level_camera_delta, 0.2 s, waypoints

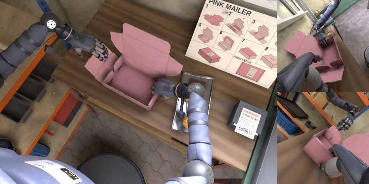R 37 956 371, -20 96 20, -91 -25 32, 3, tips 16 40 123, 21 59 125, 4 57 125, -12 56 121, -27 55 109. L -252 818 499, 8 100 -2, -97 8 24, 96, tips 15 12 123, 21 -102 125, 4 -106 125, -12 -107 122, -27 -101 104. Base. Camera 981, -5 93 37, 100 6 0

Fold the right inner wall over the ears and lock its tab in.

R500501500500500500497t498522490i499484494m500494497r500498499l500498499 L503502498500500500500t500494501i500500499m500503500r500503500l500502500 B500500500
